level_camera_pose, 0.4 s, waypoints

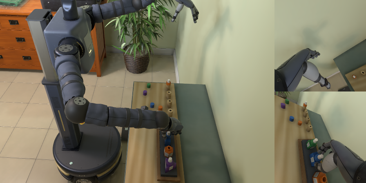R 161 879 688, -1 100 0, 70 1 71, 33, tips 15 23 124, 24 71 125, 6 70 125, -10 40 66, -21 39 59. L 257 534 1175, 0 100 0, -100 0 3, 96, tips 15 12 123, 21 -106 124, 4 -106 125, -13 -107 122, -28 -104 102. Base. Camera 985, 1 66 75, 100 -2 0
R540720422499600500570501571033t500500500i500500500m500500500r500500500l500500500 L564634544500600500400500503096t500500500i500500500m500500500r500500500l500500500 B500500500

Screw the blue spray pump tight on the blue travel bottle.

R540720422499600500513500599031t500502500i500498500m500498500
